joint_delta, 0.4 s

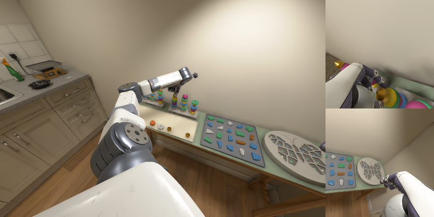R joints 116 15 -78 101 -98 101 -96, 477 31 423, 0 0 -100, 100 0 0, 96, tips 15 -12 123, 21 106 124, 4 106 125, -13 107 122, -28 104 102. L joints 46 74 -39 82 41 -96 88, 495 656 162, 0 0 -100, -2 -100 0, 7, tips 3 -31 124, 26 -61 125, 6 -45 70, -10 -42 62, -22 -40 57. Torso joints 688. Base. Head 63 40. Camera 90 75 610, 35 68 -64, 89 -46 0

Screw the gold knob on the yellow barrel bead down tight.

R500499500500500500500500 L499501500500500501499501t494500500i507499500m500500500l500500500 B500500500 E500500
